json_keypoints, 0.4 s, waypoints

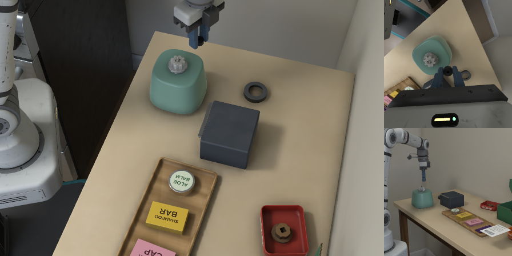R 546 29 165, 0 0 -100, 84 54 0, 23. Camera 347 -834 1077, 12 56 -82, 98 -20 0
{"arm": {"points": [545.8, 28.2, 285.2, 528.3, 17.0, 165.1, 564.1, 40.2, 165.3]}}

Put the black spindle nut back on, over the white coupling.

{"arm": {"points": [494.9, 11.9, 278.2, 492.7, 2.9, 158.2, 498.0, 22.6, 158.3]}}
